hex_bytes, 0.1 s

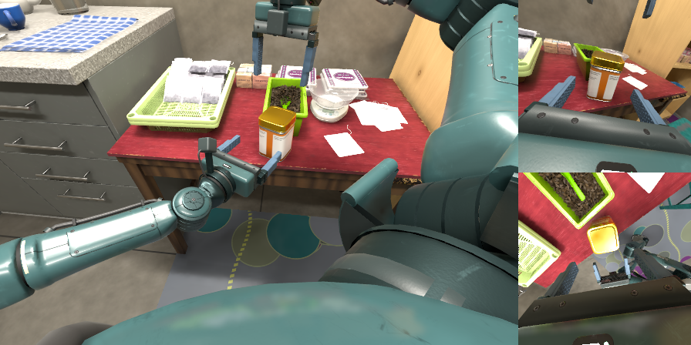R 45 203 488, -5 99 -11, 86 -1 -52, 102. L -8 336 398, 52 8 85, 86 1 -52, 100. Camera 419, 0 72 69, 100 0 0

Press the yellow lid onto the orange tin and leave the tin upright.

8047FC7FE8008008001317FE80A7F6800800800168
